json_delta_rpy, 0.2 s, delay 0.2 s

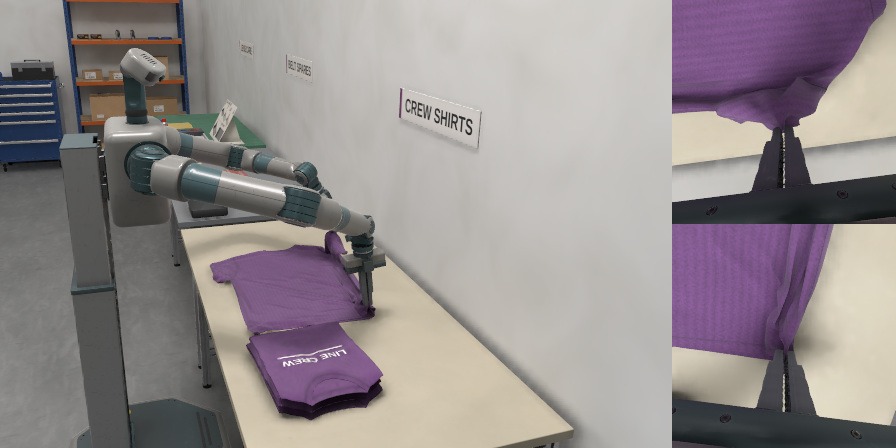R 707 -291 856, 12 0 -99, 99 0 12, 4. L 759 194 930, 46 0 -89, 0 100 0, 4. Base. Camera 14 -1979 1750, 31 89 -33, 95 -32 1

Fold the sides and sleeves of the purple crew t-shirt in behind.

{"right": {"position": {"x": -6.5, "y": -0.2, "z": -2.6}, "rotation": {"roll": 0.0, "pitch": -1.7, "yaw": 0.0}, "grip": 0.04}, "left": {"position": {"x": -14.9, "y": 0.2, "z": -6.6}, "rotation": {"roll": -0.1, "pitch": -0.9, "yaw": 0.0}, "grip": 0.00}}
